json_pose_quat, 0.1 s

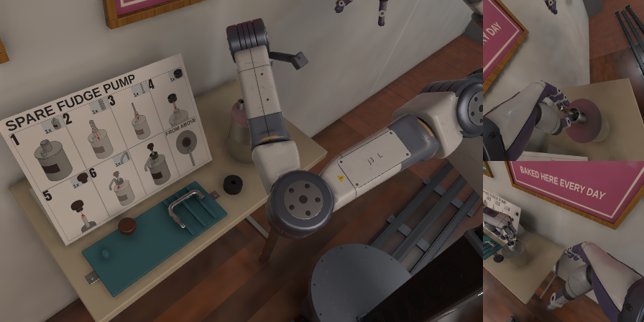R 476 149 356, -33 32 -89, 80 60 -8, 96, tips 15 -12 123, 21 106 124, 4 106 125, -13 107 122, -28 104 102. L 384 449 229, 2 -5 -100, -80 60 -4, 19, tips 15 -30 124, 24 -64 125, 6 -64 125, -10 -41 62, -21 -39 57. Base. Camera -247 801 796, 57 -31 -76, -34 -93 13
{"right": {"position": [0.476, 0.149, 0.356], "rotation": [0.229, -0.443, -0.864, -0.070], "gripper": 0.096, "thumb": [0.015, -0.012, 0.123], "index": [0.021, 0.106, 0.124], "middle": [0.004, 0.106, 0.125], "ring": [-0.013, 0.107, 0.122], "little": [-0.028, 0.104, 0.102]}, "left": {"position": [0.384, 0.449, 0.229], "rotation": [0.004, 0.445, -0.895, 0.026], "gripper": 0.019, "thumb": [0.015, -0.030, 0.124], "index": [0.024, -0.064, 0.125], "middle": [0.006, -0.064, 0.125], "ring": [-0.010, -0.041, 0.062], "little": [-0.021, -0.039, 0.057]}, "base": [0.000, 0.000, 0.000]}

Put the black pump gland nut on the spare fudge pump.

{"right": {"position": [0.476, 0.149, 0.355]}, "left": {"position": [0.377, 0.454, 0.267], "rotation": [0.003, 0.465, -0.885, 0.026], "gripper": 0.046, "thumb": [0.015, -0.012, 0.124], "index": [0.024, -0.081, 0.125], "middle": [0.006, -0.080, 0.125], "ring": [-0.010, -0.040, 0.063], "little": [-0.021, -0.039, 0.059]}}
